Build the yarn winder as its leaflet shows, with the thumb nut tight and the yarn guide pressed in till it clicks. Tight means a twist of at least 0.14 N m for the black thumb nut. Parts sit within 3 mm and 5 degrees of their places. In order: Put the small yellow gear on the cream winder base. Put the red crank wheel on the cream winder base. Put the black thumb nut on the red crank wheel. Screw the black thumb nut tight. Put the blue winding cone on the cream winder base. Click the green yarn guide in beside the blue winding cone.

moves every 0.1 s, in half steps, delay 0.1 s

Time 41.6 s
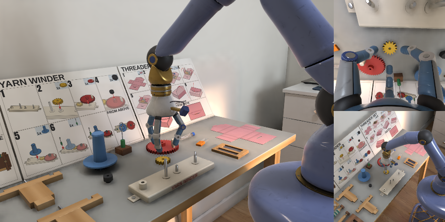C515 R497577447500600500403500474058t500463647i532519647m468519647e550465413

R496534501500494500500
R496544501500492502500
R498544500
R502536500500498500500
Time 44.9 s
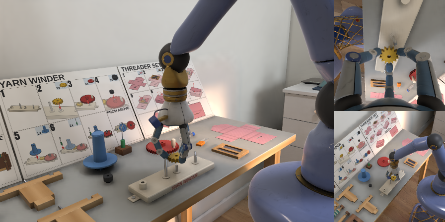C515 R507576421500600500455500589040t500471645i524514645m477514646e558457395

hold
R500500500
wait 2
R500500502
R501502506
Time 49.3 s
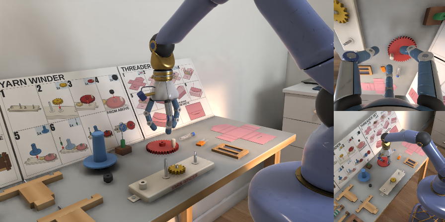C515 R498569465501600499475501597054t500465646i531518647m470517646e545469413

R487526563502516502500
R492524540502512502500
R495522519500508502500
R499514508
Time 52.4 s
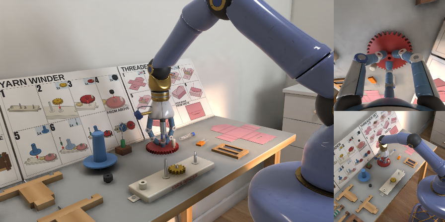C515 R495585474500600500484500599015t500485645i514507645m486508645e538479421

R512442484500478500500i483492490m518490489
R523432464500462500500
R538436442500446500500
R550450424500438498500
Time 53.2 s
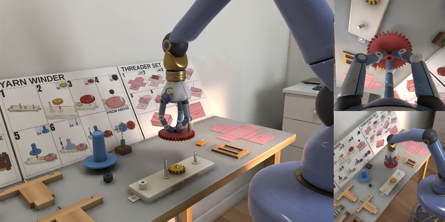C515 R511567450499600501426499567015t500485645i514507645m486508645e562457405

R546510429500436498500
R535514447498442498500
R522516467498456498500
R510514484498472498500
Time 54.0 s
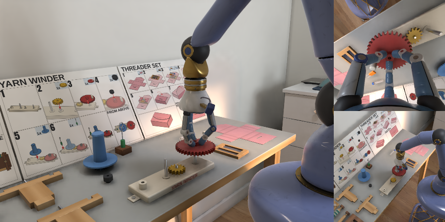C515 R521571435500600500402500521015t500485645i514507645m486508645e569454401

R500500500
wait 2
R500502498500498500500
R498506498500494500500
R498510498500492500500
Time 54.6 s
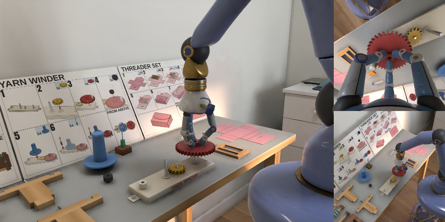C515 R521572435500600500402500519015t500485645i514507645m486508645e568455401

R500510500
R500510500
R500510500
R500510500i483493491m519490489
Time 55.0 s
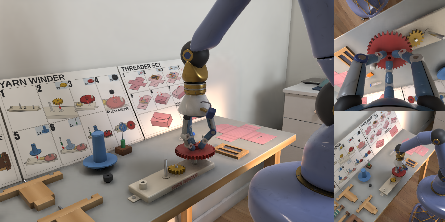C515 R520575435500600500401500517015t500485645i514507645m486508645e567455402

R500510500
R500510500
R500510500
R500510500
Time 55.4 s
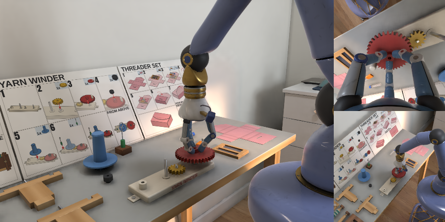C515 R520577435500600500401500517015t500485645i514508645m486508645e565456403

R500512500
R500512500
R500510500
R500510500
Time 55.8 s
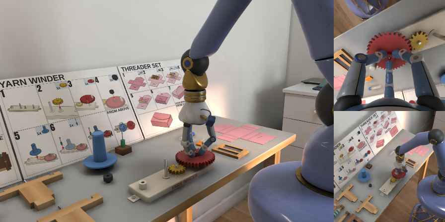C515 R520580435500600500401500517015t500485645i514508645m486508645e563457404

R500510500
R500510500
R500508500
hold
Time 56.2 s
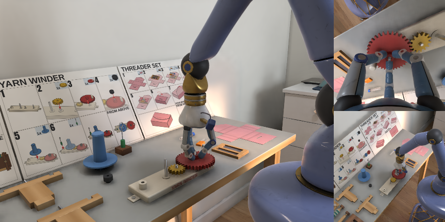C515 R521582435500600500401500517015t500485645i514508645m486508645e562457405

hold
Rt500509496i487494493m515493492
R500498500t500503499i495498498m505497498
R500496500t500499500i501500500m499500500
R500494500t500499500i501501500m499501500
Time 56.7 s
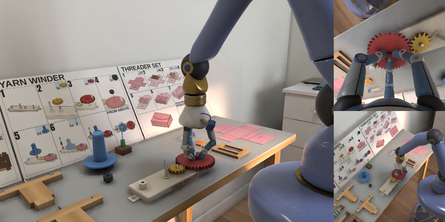C515 R520581435500600500401500517018t500483646i515508646m484508646e562457405

R500486500t500498500i501501500m499501500
R500474500t500498499i502501499m499501499
R496456499t500494500i505503500m495503500
R487442496500496500500t500493501i506504501m494504501
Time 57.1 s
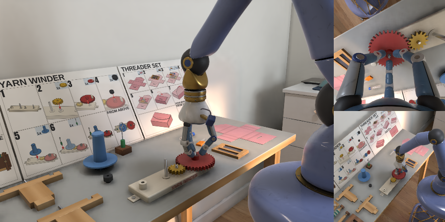C515 R520574435500600500401500516026t500479645i518510645m481510646e566456402

R464448489500484500500t500494501i506503501m494503501
R439462482500470500500t500496501i504502501m497502501
R416474478500460498500
R401482474500454500500m499501500
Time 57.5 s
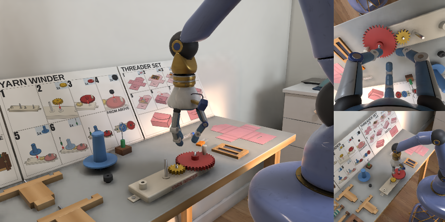C515 R508567432500600500400500497036t500474646i523513646m477513647e564456401

R395490471500452500500t500499500
R395498469498452500500e434530505
R395504469498452502500
R395508471500452502500
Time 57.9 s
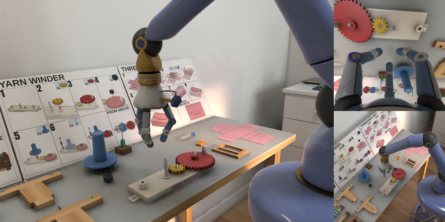C515 R483566425501600500409501458037t500473646i523513646m477513647e550462403

R399516472500452502500
R403524473500454502500
R420532477501452504500
R441536482499454504500
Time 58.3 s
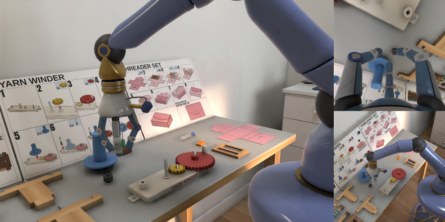C515 R465570420501600500427501432037t500473646i523513646m477513647e536473405

R465532493498462502500
R484526498500474502500
R496516499500486502500
R500506498
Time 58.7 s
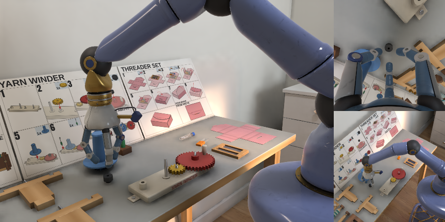C515 R460576419501600500443500418037t500473646i523513646m477513647e531478407

hold
hold
hold
R500508502
R501518504
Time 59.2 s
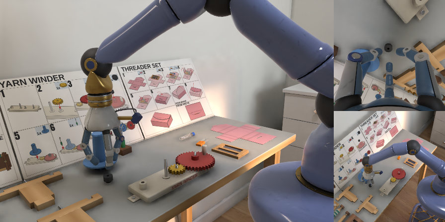C515 R460576419500600500442500418037t500473646i523513646m477513647e531478407

R503530504
R503540504
R500538502
R500532500
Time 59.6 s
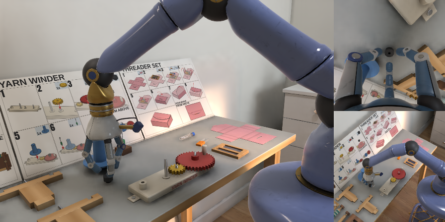C515 R460585420500600500442500418037t500473646i523513646m477513647e529481408

R500522500
R500512500
R500506500
hold
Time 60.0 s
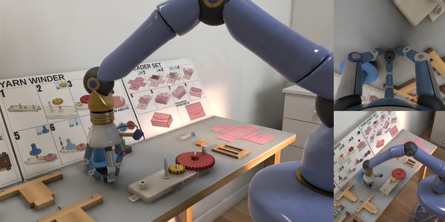C515 R460587420500600500442500418037t500473646i523513646m477513647e528483408

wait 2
Rt500505500i496498500m505497500
Rt500511500i491495500m509495500
Rt500504499i495497498m505497498
Rt500501500i499500500m501499500
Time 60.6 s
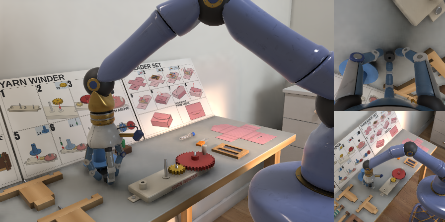C515 R460587420500600500442500418023t500481646i517510646m483510646e528483408

Rt500501500i499500500m501499500
Rt500509497i490495496m510495496
Rt500515494i482490491m518490491
Rt500517492i480488488m521488488
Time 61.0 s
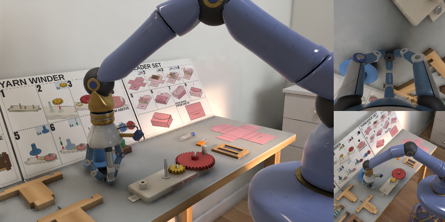C515 R460587420500600500442500418020t500482646i516509646m484509646e528483408

R500494500
R500484500t500515492m519489488
R504466501500496500500
R512448502500490500500
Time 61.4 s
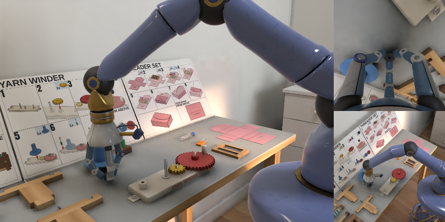C515 R461584420500600500443500418019t500483646i516509645m485508645e529481408

R531438508500478500500
R555440516500462500500
R576448522500452500500
R588458524500448500500
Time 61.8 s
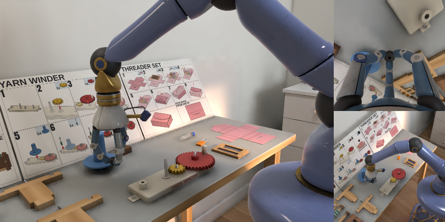C515 R472572422499600500465500406019t500483646i516509645m485508645e541470409

R595470527500448498500
R599480528500448498500
R599486528500446498500
R601492526500446498500
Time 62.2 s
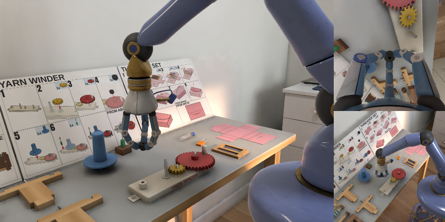C515 R492567428499600500504500400019t500483646i516509645m485508645e558460410

R599498526500448498500
R597504527500448498500
R586510524500448498500
R572514520500448500500
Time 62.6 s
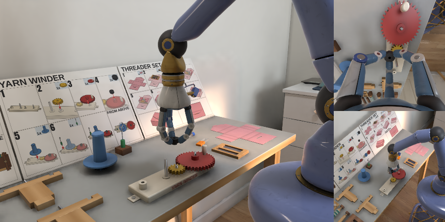C515 R513568433500600500542500409019t500483646i516509645m485508645e570455407

R551516515500454500500
R531518508500464498500
R513514504502476498500
R504508501
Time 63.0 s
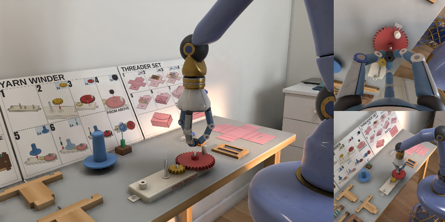C515 R520571435500600500564500423019t500483646i516509645m485508645e573455407

hold
R500502500
hold
hold
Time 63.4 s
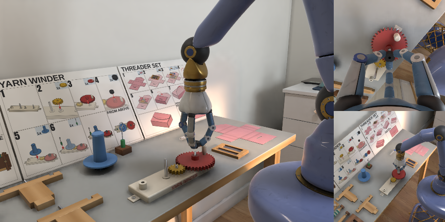C515 R520572435500600501566500424019t500483646i516509645m485508645e573455408

hold
R500502500
R498506500
R498508500
R500508500
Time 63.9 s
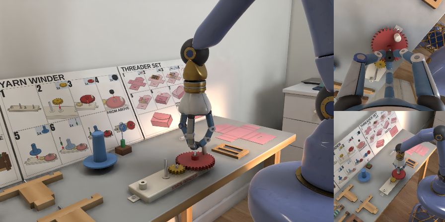C515 R520573435500600500565500424019t500483646i516509645m485508645e572455409

R500508500
R500510500i480489488m518489489
R500510500
R500508500
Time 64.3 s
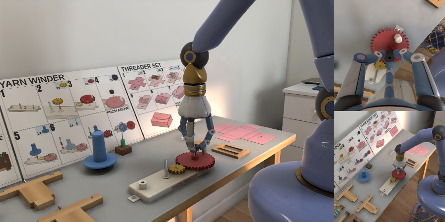C515 R520575435500600500566500424019t500483646i516509645m485508645e571456410

R500508500
R500508500
hold
hold
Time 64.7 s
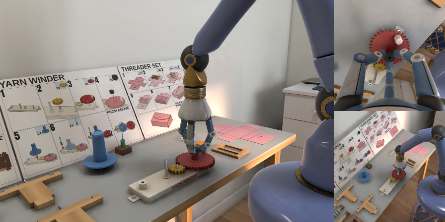C515 R520577435500600501565500424019t500483645i516509645m485508645e570456411

R500500500500544500500
R500500500498590500500
R500502500500608500500
R500502500500610500500
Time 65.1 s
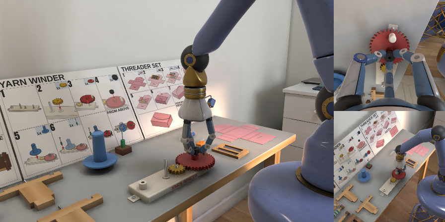C515 R520577435500600501509501400019t500483645i516509645m485508645e569456409

R500500500500610500500
R500500500498608498500
R500502498500608498500
R500502498500608500500
